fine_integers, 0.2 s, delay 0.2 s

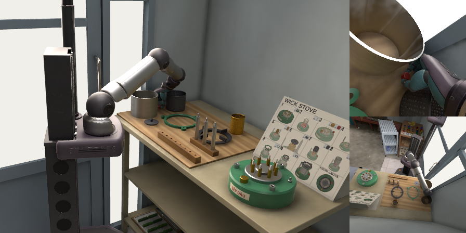R 409 524 32, 5 5 -100, -72 69 -1, 9, tips 15 29 124, 15 62 125, 7 44 65, -9 41 57, -21 41 52. Base. Camera 6 -1458 776, 23 90 -37, 97 -22 6
40922,52384,3200,-12009,28303,343,903,1531,2871,12411,1532,6167,12537,693,4382,6484,-944,4068,5723,-2147,4120,5162,0,0,0

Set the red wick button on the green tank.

41000,52342,11438,-12003,28303,346,0,1622,4278,11964,1736,4666,12048,596,4484,6242,-1005,4320,5580,-2123,4138,5097,-3,2,2
